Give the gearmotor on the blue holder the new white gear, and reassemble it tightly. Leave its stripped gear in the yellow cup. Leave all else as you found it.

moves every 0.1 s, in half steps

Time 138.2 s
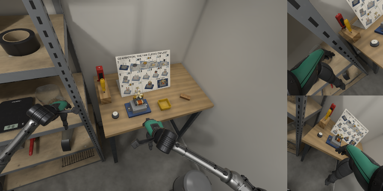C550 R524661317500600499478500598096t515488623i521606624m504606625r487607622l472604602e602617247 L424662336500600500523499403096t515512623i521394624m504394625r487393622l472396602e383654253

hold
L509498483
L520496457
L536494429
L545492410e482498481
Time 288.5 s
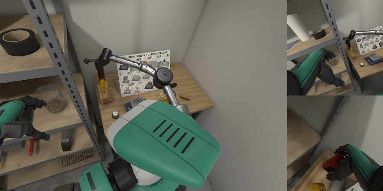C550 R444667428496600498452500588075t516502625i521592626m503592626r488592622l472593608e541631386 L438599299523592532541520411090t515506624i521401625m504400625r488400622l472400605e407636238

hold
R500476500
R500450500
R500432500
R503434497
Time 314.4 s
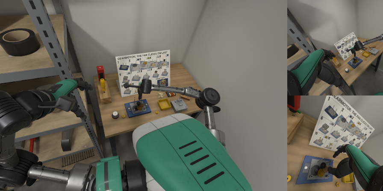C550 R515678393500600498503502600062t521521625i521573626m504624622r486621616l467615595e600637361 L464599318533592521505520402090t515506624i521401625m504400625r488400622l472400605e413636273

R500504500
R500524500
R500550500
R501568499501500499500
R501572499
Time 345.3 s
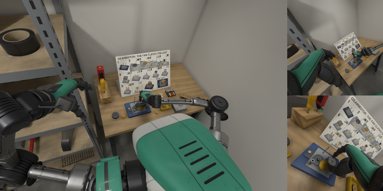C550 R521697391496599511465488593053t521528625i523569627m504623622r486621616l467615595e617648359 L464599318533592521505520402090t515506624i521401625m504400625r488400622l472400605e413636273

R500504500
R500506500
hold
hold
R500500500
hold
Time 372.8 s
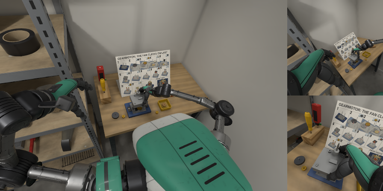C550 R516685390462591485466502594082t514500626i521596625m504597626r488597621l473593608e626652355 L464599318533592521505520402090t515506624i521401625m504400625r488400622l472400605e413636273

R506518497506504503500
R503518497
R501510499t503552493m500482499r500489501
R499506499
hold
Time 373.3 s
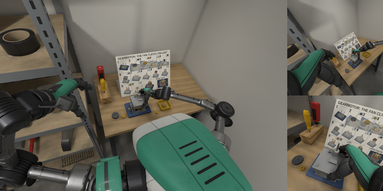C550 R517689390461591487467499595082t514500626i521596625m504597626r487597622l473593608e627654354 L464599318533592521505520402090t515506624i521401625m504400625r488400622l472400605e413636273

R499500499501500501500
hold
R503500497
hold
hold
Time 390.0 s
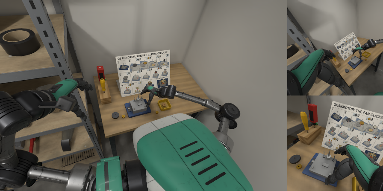C550 R523684392460591488467498594096t515488623i520596627m504605625r487606621l472604603e632652351 L464599318533592521505520402090t515506624i521401625m504400625r488400622l472400605e413635273

R501398501
R500392500i500505499
R501392499e486454505
R503404492500502497500i500501500
R509420486502506490500
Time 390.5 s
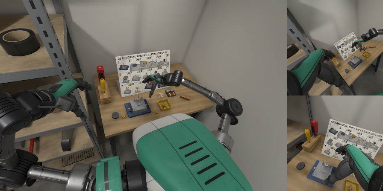C550 R523657392460591488468499595096t515488623i521605624m504605625r487606621l472604603e629641352 L464599318533592521505520402090t515506624i521401625m504400625r488400622l472400605e413636273

R509446483504510483500
R506470483504516475500
R506488483506520471500
R506494483504522469500
R508496482504522469500
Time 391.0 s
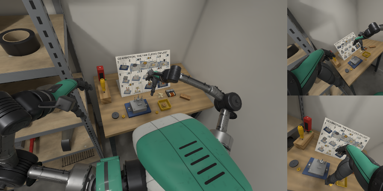C550 R526650388479598495482501598096t515488623i521605624m504605625r487606621l472604603e621631354 L464599318533592521505520402090t515506624i521401625m504400625r488400622l472400605e413635273

R511496482506520471500
R509498483505516473500
R508500488504514480500
R505500493502508487500
hold
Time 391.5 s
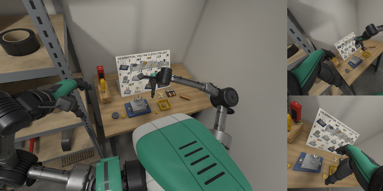C550 R529649384499600500496500600096t515488623i521605624m504605625r487606621l472604603e613625355 L464599318533592521505520402090t515506624i521401625m504400625r488400622l472400605e413635273

hold
hold
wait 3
B500500501
B502501509
B505502524
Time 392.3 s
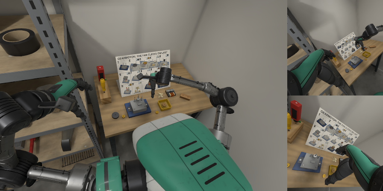C550 R528649384499600500494500600096t515488623i521605624m504605625r487606621l472604603e612625356 L464599317533592521506520402090t515506624i521401625m504400625r488400622l472400605e412636272

B508504540
B511506554
B513508564
B515508571
R499500499 B515508574
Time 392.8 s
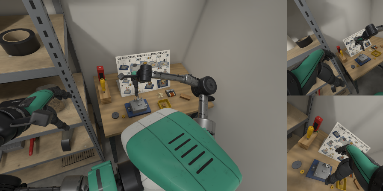C550 R500649384499600500475500597096t515488623i521605624m504605625r487606621l472604603e588625373 L450599306528592527525520405090t515506624i521401625m504400625r488400622l472400605e409636251

B514508572
B513508566
B512506556
B509504543
B505503526
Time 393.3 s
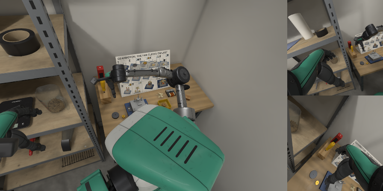C550 R470650378500600500455500589096t515488623i521605624m504605625r487606621l472604603e559625385 L438599290522592533545520413090t515506624i521401625m504400625r488400622l472400605e410636228

hold
hold
hold
hold
hold
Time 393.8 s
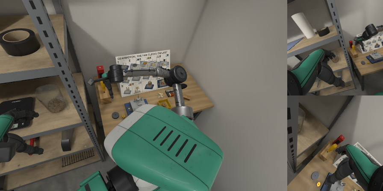C550 R468649377499600500453500588096t515488623i521605624m504605625r487606621l472604603e556625386 L438599289521592533546520414090t515506624i521401625m504400625r488400622l472400605e410636226

hold
hold
hold
R499498525500502500500t500508501i500496501m500496500r500495500l500497502
R495498554t500510501i500491501m500491500r500489500l501493504
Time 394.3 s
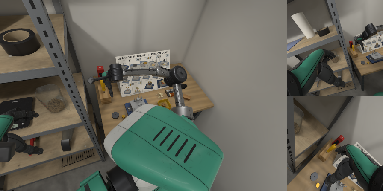C550 R468649380499600500454500589095t515492624i521602625m504603625r487603621l472602603e557625386 L437599289521592533546520414090t515506624i521401625m504400625r488400622l472400605e410635226

R491500579500504500500i500488501m500488500r500488500l501491504
R490500593500506500500t500506500i500496500m500495500r500494500l500493503
R491500600500508500500t500504500i500497500m500495500r500496500l500498501
R491498603500506500500t500507501m500499500l500499501e499504501
R488498603501506501500t500517501i500492501m500495500
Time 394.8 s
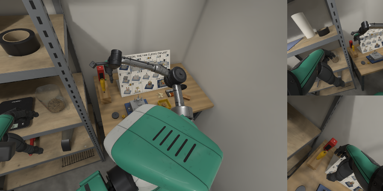C550 R465649405500600499458501591075t515503625i521593626m504593625r487593621l472595607e557628387 L437599289521592533546520414090t515506624i521401625m504400625r488400622l472400605e410636226

R484496601501506501500t499500500i500498500m500499500
R467498595501508501500
R449500584503508500500t500491499
R428500560503508500500
R418498537501508501500
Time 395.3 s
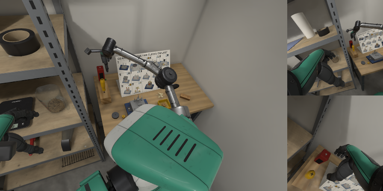C550 R454649426500600499464501593075t515502624i521592626m504592625r487592621l473594607e544628385 L437599289521592533546520414090t515506624i521401625m504400625r488400622l472400605e410635226

R424498518501506501500
R443500503
R469500499503502500500
hold
hold
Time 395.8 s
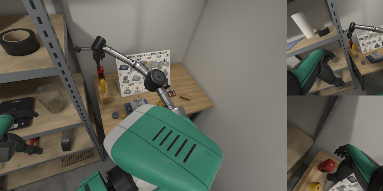C550 R444649427500600500467500594075t515502624i521592626m504592625r487592621l473594607e529628378 L437599289521592533546520414090t515506624i521401625m504400625r488400622l472400605e410635227

hold
R499498499
hold
hold
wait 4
R499500499
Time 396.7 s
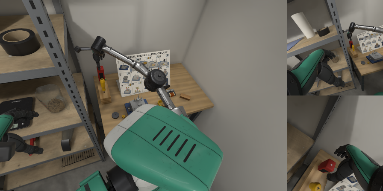C550 R444649427500600500467500594075t515502624i521592626m504592625r487592621l473594607e529628378 L437599289521592533546520414090t515506624i521401625m504400625r488400622l472400605e410636226

hold
hold
hold
R500526503t500506500i500497500m500495500r500494500l500496501e508508506
R500552503e519516515
R501566504499500501500t500506500i500497500m500495500
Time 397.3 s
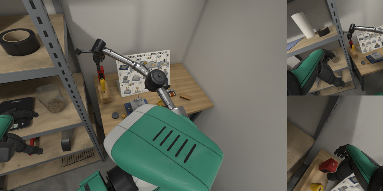C550 R444654427500600500467500594068t515506624i521589626m504589625r487588621l473590608e531629379 L437599289521592533546520414090t515506624i521401625m504400625r488400622l472400605e410635226

R501564504i500497500m500497500l500497501
R501560501i500497500l500498501
R500550500t500501500i500501500
R501530499t500508500i500498500m500498500
Rt499500500m500499500
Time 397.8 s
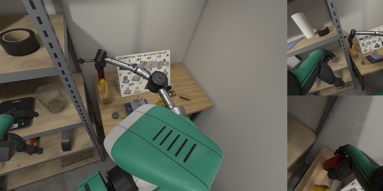C550 R444668428500600500467500594062t515509624i521588626m504585625r487586621l473588609e534635383 L437599289521592533546520414090t515506624i521401625m504400625r488400622l472400605e410636226

Rt500499500
Rm500501500
hold
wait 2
Rt500506500i500496500m500494500r500494500l500496500
Rt500512500i500490500m500489500r500488500l500490500
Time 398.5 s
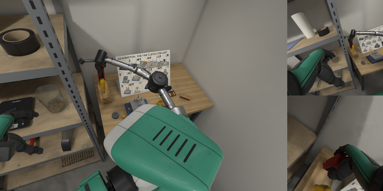C550 R444668428500600500467500594060t515509624i521585626m504585625r487585621l473587610e534635383 L437599289521592533546520414090t515506624i521401625m504400625r488400622l472400605e410636226

Rt500512500i500489500m500488500r500488500l500490499
Rt500511500i500488500m500488500r500488500l500491499
Rt500509500i500494500m500495500r500495500l500491500
Rt500498500i500498500m500499500r500495500l500494500
Rt501519495i500490497m500495498r500498500l500495500
